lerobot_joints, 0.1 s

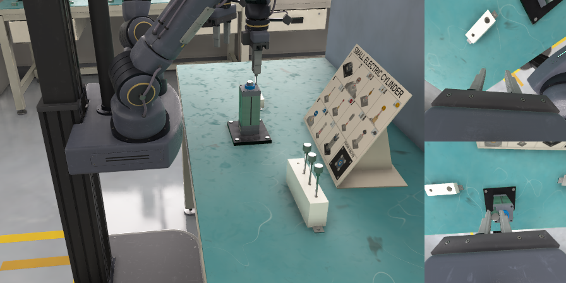R joints -15 41 32 94 -38 70 -118, 412 26 210, 1 -1 -100, 2 -100 1, 18. L joints 20 1 19 119 -24 61 -35, 340 274 224, 0 0 -100, -71 -71 0, 43. Torso joints 529. Base. Camera 136 -1270 680, 9 87 -48, 99 -11 -1
{"right_j1.pos": -15.5, "right_j2.pos": 41.1, "right_j3.pos": 32.0, "right_j4.pos": 93.7, "right_j5.pos": -38.0, "right_j6.pos": 70.4, "right_j7.pos": -118.4, "right_grip.pos": 16, "left_j1.pos": 20.4, "left_j2.pos": 1.4, "left_j3.pos": 18.6, "left_j4.pos": 118.7, "left_j5.pos": -23.6, "left_j6.pos": 61.4, "left_j7.pos": -35.0, "left_grip.pos": 39, "t1.pos": 529.4, "forward.pos": 0.0, "left.pos": 0.0, "turn_left.pos": 0.0}

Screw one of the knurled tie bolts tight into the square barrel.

{"right_j1.pos": -15.2, "right_j2.pos": 42.5, "right_j3.pos": 31.1, "right_j4.pos": 95.2, "right_j5.pos": -39.3, "right_j6.pos": 67.6, "right_j7.pos": -117.6, "right_grip.pos": 0, "left_j1.pos": 20.4, "left_j2.pos": 1.4, "left_j3.pos": 18.6, "left_j4.pos": 118.7, "left_j5.pos": -23.6, "left_j6.pos": 61.4, "left_j7.pos": -35.0, "left_grip.pos": 39, "t1.pos": 529.4, "forward.pos": 0.1, "left.pos": 0.1, "turn_left.pos": 0.0}
